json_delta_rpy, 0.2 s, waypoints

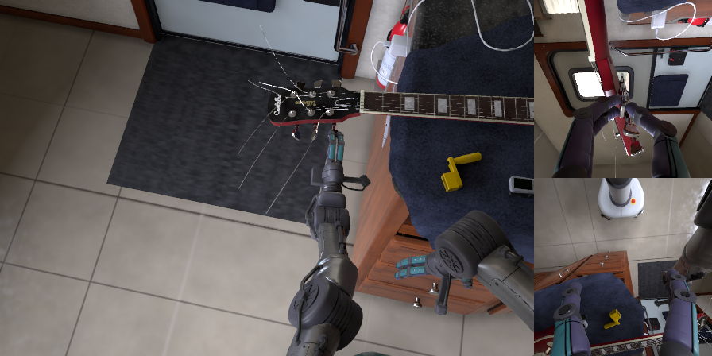R 326 -6 1111, 0 0 -100, 0 100 0, 83, tips 0 -50 96, 8 49 97, -8 49 97. L 599 169 945, 99 12 -1, -2 11 -99, 5, tips 0 9 95, 8 -7 96, -8 -8 97. Camera 88 185 1961, 37 8 -93, 21 -98 0

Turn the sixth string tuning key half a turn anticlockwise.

{"right": {"position": {"x": 0.0, "y": 0.4, "z": 0.0}}, "left": {"position": {"x": 0.3, "y": 0.1, "z": -0.4}, "rotation": {"roll": 0.1, "pitch": 0.0, "yaw": 0.0}, "grip": 0.19, "thumb": {"thumb_x": 0.0, "thumb_y": 5.7, "thumb_z": 0.0}, "index": {"index_x": 0.0, "index_y": -6.1, "index_z": 0.1}, "middle": {"middle_x": 0.0, "middle_y": -5.8, "middle_z": -0.9}}}
